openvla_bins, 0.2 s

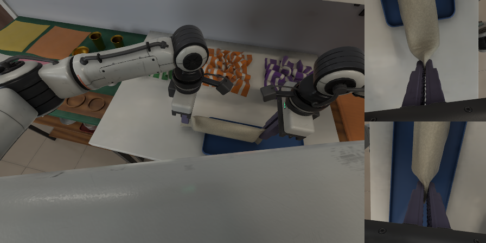R 258 38 484, 0 46 89, 23 -86 45, 7. L 12 -10 510, -1 47 88, -23 86 -46, 3. Base. Head -6 62. Camera 1326, 0 -47 -88

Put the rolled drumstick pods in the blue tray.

150 140 123 128 128 128 15 150 139 123 128 128 128 4 128 128 128 128 128
